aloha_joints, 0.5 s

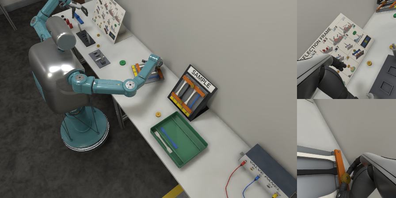R joints 90 42 -74 69 79 -57 -1, 685 -267 31, 0 -1 -100, 89 45 -1, 14, tips 17 26 107, 17 66 108, 7 43 74. L joints -7 78 52 103 94 -88 -13, 428 503 172, 0 0 -100, -94 33 0, 96, tips 15 12 123, 21 -106 124, 4 -106 125. Torso joints 211. Base. Camera -34 -1134 1281, 32 45 -83, 81 -59 0
[-0.121, 1.362, 0.908, 1.796, 1.642, -1.530, -0.224, 1.00, 0.015, 0.012, 0.123, 0.021, -0.106, 0.124, 0.004, -0.106, 0.125, 1.576, 0.726, -1.300, 1.202, 1.383, -0.996, -0.025, 0.14, 0.017, 0.026, 0.107, 0.017, 0.066, 0.108, 0.007, 0.043, 0.074, 0.211, 0.000, 0.000, 0.000]

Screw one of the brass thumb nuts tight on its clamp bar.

[-0.121, 1.362, 0.908, 1.797, 1.642, -1.531, -0.224, 1.00, 0.015, 0.012, 0.123, 0.021, -0.106, 0.124, 0.004, -0.106, 0.125, 1.566, 0.621, -1.193, 0.912, 1.669, -1.136, -0.698, 0.09, 0.017, 0.030, 0.105, 0.018, 0.060, 0.106, 0.007, 0.043, 0.071, 0.211, 0.000, 0.000, 0.000]
